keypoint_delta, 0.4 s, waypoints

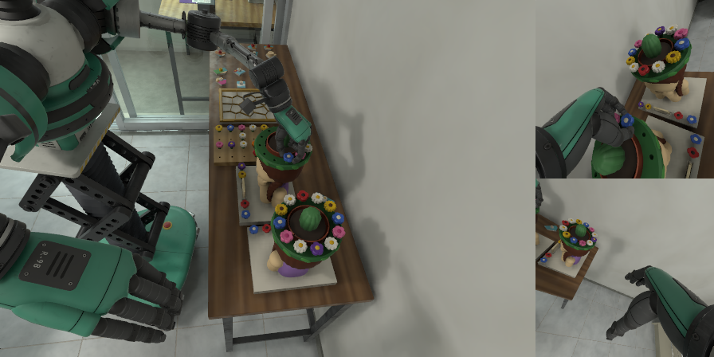R -137 360 103, 0 100 0, 100 0 -6, 96, tips 15 -12 123, 21 106 124, 4 106 125, -13 107 122, -28 104 102. L 108 543 524, -1 100 0, -84 -1 54, 11, tips 16 -29 124, 16 -66 125, 7 -45 62, -10 -43 56, -22 -42 50. Base. Camera 814, 7 77 63, 100 -10 0

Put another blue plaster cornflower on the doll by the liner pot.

R500500500 L500501501496499503502499497t500501500i500499500m500500500r500500500l501500500 B500500500
